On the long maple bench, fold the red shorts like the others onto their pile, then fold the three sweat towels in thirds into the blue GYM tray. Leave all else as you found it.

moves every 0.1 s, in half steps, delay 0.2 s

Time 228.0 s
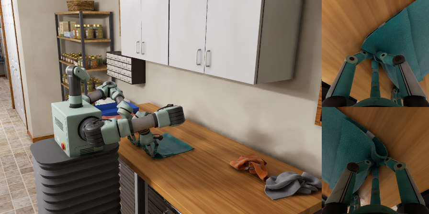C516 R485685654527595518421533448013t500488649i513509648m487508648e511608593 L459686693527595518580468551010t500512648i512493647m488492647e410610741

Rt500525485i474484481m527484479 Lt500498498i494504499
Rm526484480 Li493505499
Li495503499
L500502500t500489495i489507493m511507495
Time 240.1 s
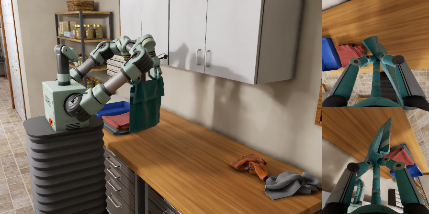C516 R458586686521594527423499564006t500491647i512505646m493508646e471545605 L487586722521594526577501436002t500510647i499493644m490498645e408544723

B492560487
B491562487
B490564486
B490566485
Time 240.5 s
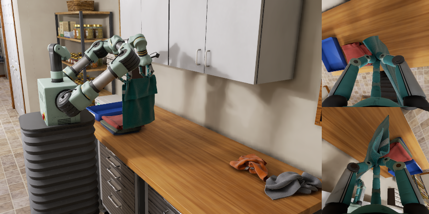C516 R444586703522594526426499567006t500491647i512505646m493508646e455545621 L475586737522594526574501433002t500510647i499493644m490498645e396544741

B490568485
B490569485
B490570485
B490570484
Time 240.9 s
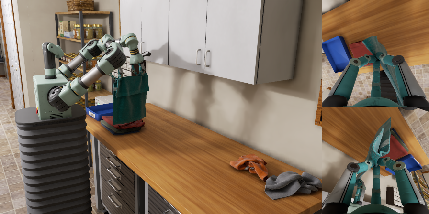C516 R429586722523594525429499570006t500491647i512505646m493508646e436545639 L461586755523594525571501430002t500510647i499493644m490498645e383544762

B490571484
B490571485
B490570485
B490569485
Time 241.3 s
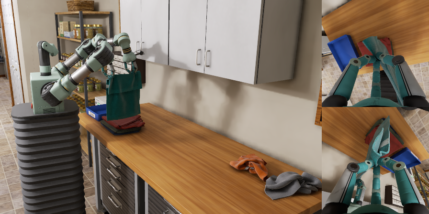C516 R414586743525594524432499574006t500491647i512505646m493508646e417545660 L447586775524594523568501427002t500510647i499493644m490498645e370544785

B490568485
B490567485
B491565485
B491563486
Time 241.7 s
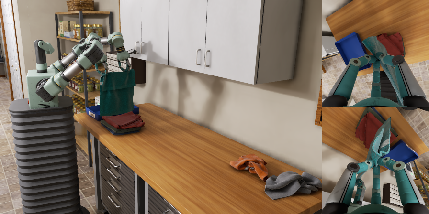C516 R399586765526594522436499577006t500491647i512505646m493508646e399545682 L434586795526594522565500424002t500510647i499493644m490498645e358544809

B491561487
B491559487
B492556488
B492552489
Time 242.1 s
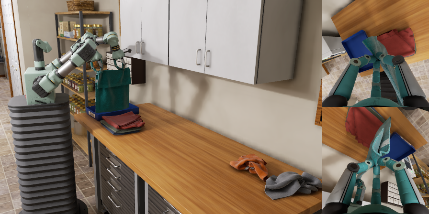C516 R388586785527594521439499579006t500491647i512505646m493508646e384545702 L424586813526594521561500421002t500510647i499493644m490498645e348544831

B493549489
B493545490
B494541491
B494537492
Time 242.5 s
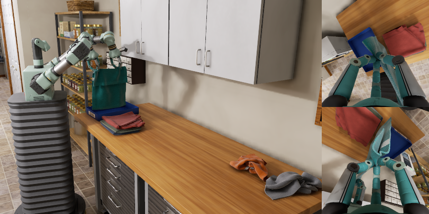C516 R379586802527594520442499581006t500491647i512505646m493508646e372545720 L416586829527594520558500419002t500510647i499493644m490498645e340544849

B495534492
B496529493
B497525495
B497520496
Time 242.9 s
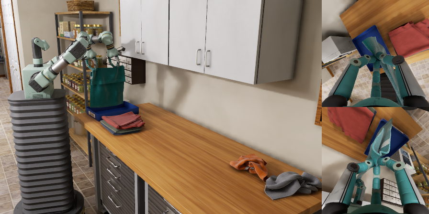C516 R373586813528594520444499583006t500491647i512505646m493508646e363545733 L411586839528594519557500418002t500510647i499493644m490498645e335544863

B497515496
B498510497
B499506499
hold
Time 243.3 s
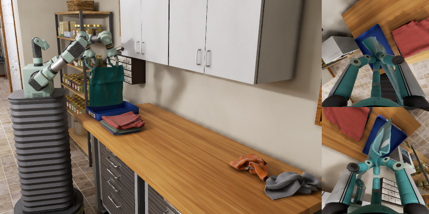C516 R370586821528594519445500584006t500491647i512505646m493508646e359545740 L408586846528594519555500417002t500510647i499493644m490498645e333544871

hold
hold
hold
hold
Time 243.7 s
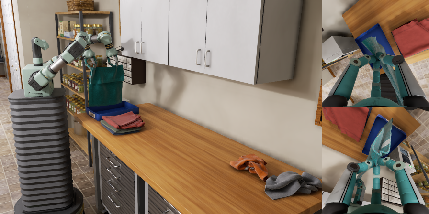C516 R370586821528594519445499584006t500491647i512505646m493508646e358545741 L408586846528594519555500417002t500510647i499493644m490498645e332544872

hold
R497498502500500500500 L494498502
L496498501
R497498500
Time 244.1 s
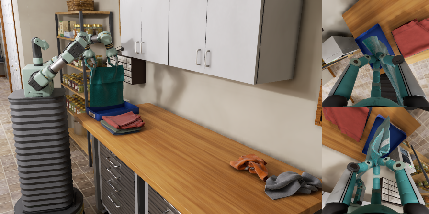C516 R370586821528594519445499584006t500491647i512505646m493508646e358545741 L408586846528594519555501417002t500510647i499493644m490498645e332544872

L498498501500500500500
hold
hold
hold
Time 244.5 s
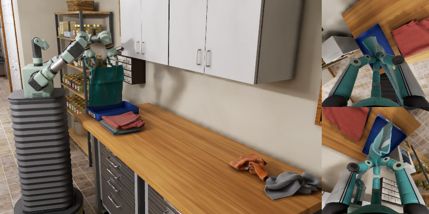C516 R370586821528594519445499584005t500491647i512505646m494508646e358545741 L408586846528594519555500417002t500510647i499493644m490498645e332544872

hold
hold
hold
hold
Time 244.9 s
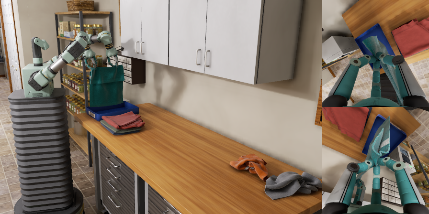C516 R370586821528594519445499584005t500491647i512505646m494508646e358545741 L408586846528594519555501417002t500510647i499493644m490498645e332544872

hold
hold
hold
hold
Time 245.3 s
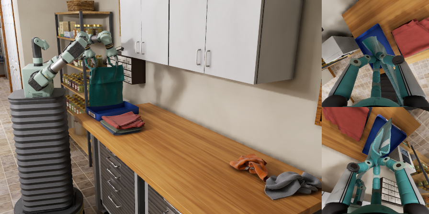C516 R370586821528594519445499584005t500491647i512505646m494508646e358545741 L408586846528594519555501417002t500510647i499493644m490498645e332544872

hold
hold
hold
hold
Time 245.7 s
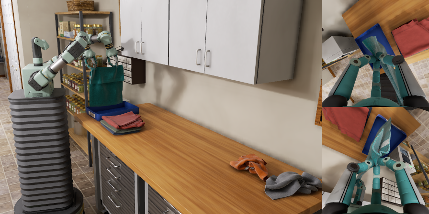C516 R370586821528594519445499584005t500491647i512505646m494508646e358545741 L408586846528594519555501417002t500510647i499493644m490498645e332544872

hold
hold
hold
hold
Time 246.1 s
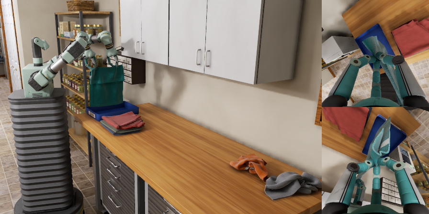C516 R370586821528594519445499584005t500491647i512505646m494508646e358545741 L408586846528594519555501417002t500510647i499493644m490498645e332544872

hold
hold
hold
hold
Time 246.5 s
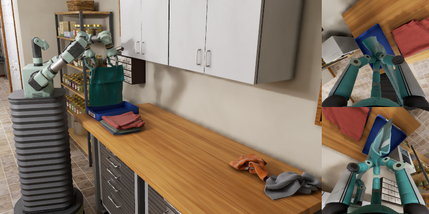C516 R370586821528594519445499584005t500491647i512505646m494508646e358545741 L408586846528594519555501417002t500510647i499493644m490498645e332544872

hold
hold
hold
hold
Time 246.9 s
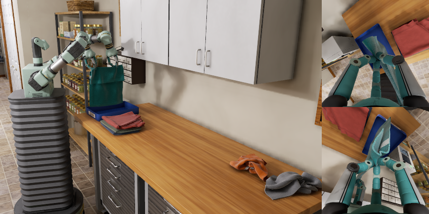C516 R370586821528594519445499584005t500491647i512505646m494508646e358545741 L408586846528594519555501417002t500510647i499493644m490498645e332544872

hold
hold
hold
hold
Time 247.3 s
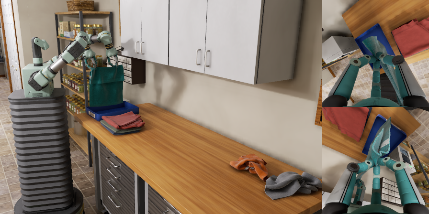C516 R370586821528594519445499584005t500491647i512505646m494508646e358545741 L408586846528594519555501417002t500510647i499493644m490498645e332544872

hold
hold
hold
hold
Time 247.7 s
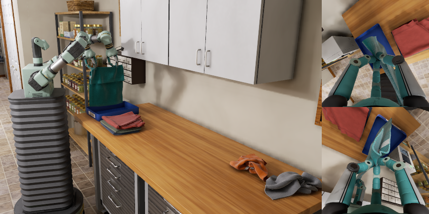C516 R370586821528594519445499584005t500491647i512505646m494508646e358545741 L408586846528594519555501417002t500510647i499493644m490498645e332544872

hold
hold
hold
hold
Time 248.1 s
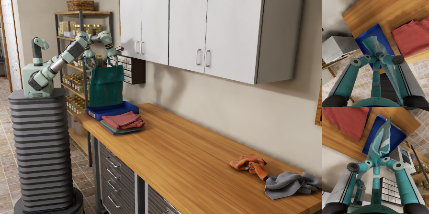C516 R370586821528594519445499584005t500491647i512505646m494508646e358545741 L408586846528594519555501417002t500510647i499493644m490498645e332544872

hold
R505498507500500497500 L506502508500500497500
R516502513501498494500 L514504517503498493500
R528508522504498492500 L526510526504498492500
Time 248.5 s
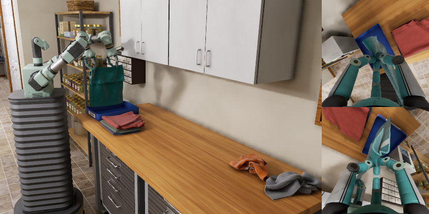C516 R370586821528594519445499584005t500491647i512505646m494508646e358545741 L408586846528594519555501417002t500510647i499493644m490498645e332544872

R535514526505498489500 L532514532505498489500
R535518526505498489500 L535520532506498488500
R533522526504496488500 L531522530505496487500
R526526523503496491500 L526526526
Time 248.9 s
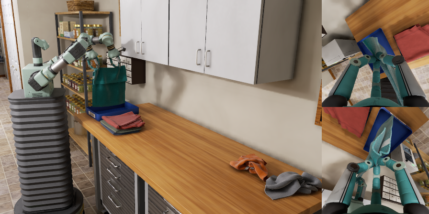C516 R376588825532592522444500583005t500491647i512505646m493508646e360546743 L413588851532592522556500417002t500510647i499493644m490498645e333546873

R521530520503498493500 L520530522503498493500
R517538517 L515538519500500497500
R513544515498500501500 L514544517500500500500
R508548514497500502500 L510546515497500502500
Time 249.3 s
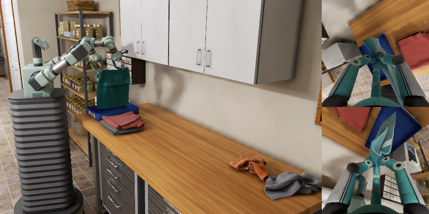C516 R382594829537590524443501582005t500491647i512505646m493508646e362550745 L419594855537590524557499418002t500510647i499493644m490498645e335549875

R503548515493500505500 L504550517495500503500
R499550516492500506500 L498548518492502506500
R494548519490502507500 L494548519489502508500
R490544521489502508500 L490544521489502508500
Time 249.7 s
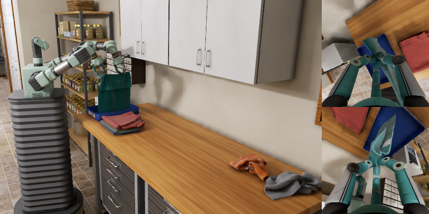C516 R384603832535591522443502582005t500491647i512505646m493508646e366555749 L421603858535591522557498418002t500510647i499493644m490498645e338554879

R487538524489502508500 L488540525489502508500
R482534530489502505500 L482532530489502505500
R475530534489502505500 L475528534489502505500
R470528538490502502500 L470524538490502502500
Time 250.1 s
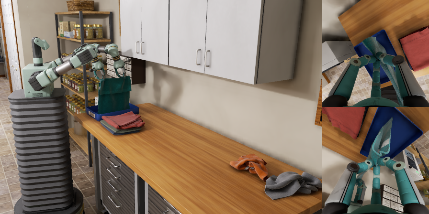C516 R383611835531594516443504582005t500491647i512505646m494508646e367558756 L420611862531594516556496417002t500510647i499493644m490498645e339559885

R469526539491502504500 L469526539491502504500
R472528537493502505500 L470528538493500505500
R474528533496500505500 L472528534495500506500
R475530530496500505500 L476528532496500505500
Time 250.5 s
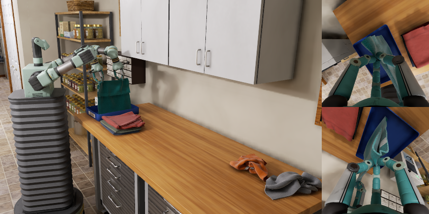C516 R378617842528595509444508583005t500491647i512505646m494508646e367559767 L416617868529595509555492417002t500510647i499493644m490498645e336562896

R476530529498500504500 L476530529498500504500
R476530532499500506500 L476530529499500506500
R476530532499500506500 L476530532499500506500
R476530529499500506500 L476530532499500506500
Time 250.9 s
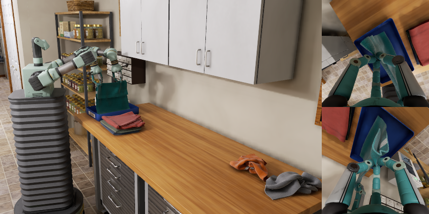C516 R373624849525597506444509583005t500491647i512505646m494508646e367562775 L410624876525597507556491417002t500510647i499493644m490498645e333565904

R476532529499500506500 L476532529498500504500
R476534529499500506500 L476532529499500506500
R478532528498500504500 L478532528497500507500
R477534526498500504500 L478534528
